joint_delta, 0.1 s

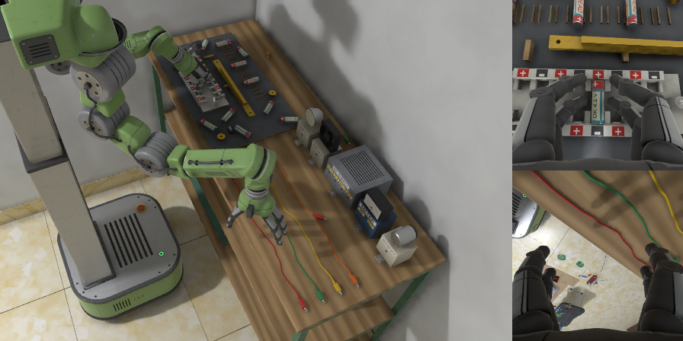R joints 52 -12 63 69 112 152 114, 331 -540 92, 0 -11 -99, 63 -77 9, 126, tips 18 -74 147, 18 74 147, -18 74 147, -18 -74 147. L joints -14 -60 77 83 150 75 -97, 470 138 47, 60 0 -80, -1 -100 -1, 30, tips 18 23 147, 18 -23 146, -18 -23 146, -18 23 146. Torso joints 730. Base. Camera -49 -1109 1206, 33 52 -78, 88 -47 6

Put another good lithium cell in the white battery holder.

R500495516489500500500500 L500508493528489535483499t500499500i500500500m500500500r500500500 T497 B500500500
